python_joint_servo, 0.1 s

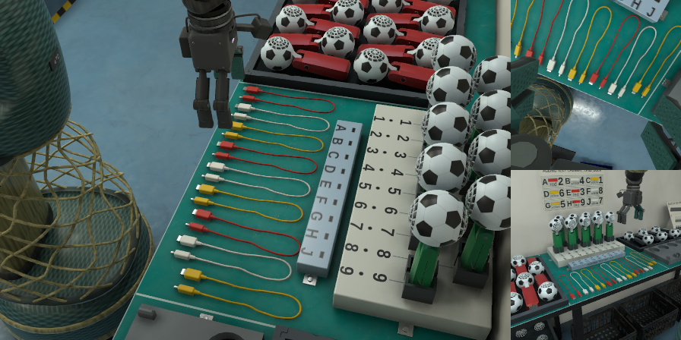R joints 160 -14 -29 106 25 -64 -32, 657 -355 288, 3 0 -100, -6 -100 0, 112. Torso joints 518. Camera 798 -1071 889, -9 68 -73, 100 8 -5
arm.servo_j([2.798, -0.247, -0.500, 1.843, 0.428, -1.109, -0.552])
arm.gripper.move(0.112)
torso.move(0.518)

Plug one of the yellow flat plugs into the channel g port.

arm.servo_j([2.750, -0.243, -0.471, 1.876, 0.469, -0.998, -0.500])
